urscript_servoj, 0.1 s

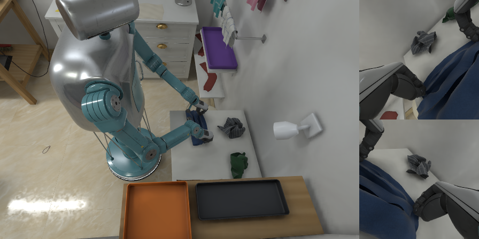R joints 24 12 -41 72 -4 -51 45, 504 -129 21, 0 0 -100, 100 -1 0, 0, tips 15 45 122, 21 52 124, 4 54 124. L joints 30 6 -52 65 -7 -53 56, 504 64 21, 0 0 -100, -100 0 0, 0, tips 13 -42 124, 20 -49 125, 5 -48 125. Torso joints 366. Base. Camera 239 -595 1079, 10 50 -86, 99 -7 8
servoj([0.4198, 0.2062, -0.7145, 1.2559, -0.0733, -0.8930, 0.7868]) # right
rq_move(255) # right
set_thumb([0.015, 0.045, 0.122]) # right
set_index([0.021, 0.052, 0.124]) # right
set_middle([0.004, 0.054, 0.124]) # right
servoj([0.5218, 0.1115, -0.8990, 1.1429, -0.1185, -0.9268, 0.9690]) # left
rq_move(255) # left
set_thumb([0.013, -0.042, 0.124]) # left
set_index([0.020, -0.049, 0.125]) # left
set_middle([0.005, -0.048, 0.125]) # left
set_torso([0.366])
set_base([0.000, 0.000, 0.0000])

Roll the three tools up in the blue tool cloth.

servoj([0.4180, 0.2122, -0.7117, 1.2829, -0.0669, -0.9146, 0.7808]) # right
set_thumb([0.017, 0.055, 0.117]) # right
set_index([0.020, 0.044, 0.120]) # right
set_middle([0.004, 0.051, 0.122]) # right
servoj([0.5201, 0.1192, -0.8960, 1.1722, -0.1122, -0.9483, 0.9618]) # left
set_thumb([0.017, -0.061, 0.116]) # left
set_index([0.019, -0.036, 0.120]) # left
set_middle([0.005, -0.043, 0.122]) # left
